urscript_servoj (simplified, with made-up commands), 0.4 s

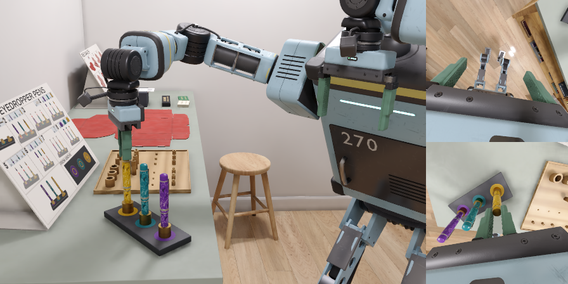R joints -31 124 57 85 107 -84 42, 551 -418 172, 0 0 -100, -32 -95 0, 16. L joints 149 21 -82 108 -57 98 -89, 364 41 326, 0 0 -100, 0 -100 0, 110. Torso joints 381. Base. Camera 1083 393 526, -68 -66 -32, -71 71 2
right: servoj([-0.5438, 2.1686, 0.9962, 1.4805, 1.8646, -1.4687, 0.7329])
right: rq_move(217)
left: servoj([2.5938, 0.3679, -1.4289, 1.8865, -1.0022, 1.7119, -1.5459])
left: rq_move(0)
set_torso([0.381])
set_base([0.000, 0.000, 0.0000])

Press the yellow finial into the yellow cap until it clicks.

right: servoj([-0.5452, 2.1693, 0.9957, 1.4791, 1.8641, -1.4671, 0.7316])
right: rq_move(182)
set_base([0.000, 0.000, -0.0002])
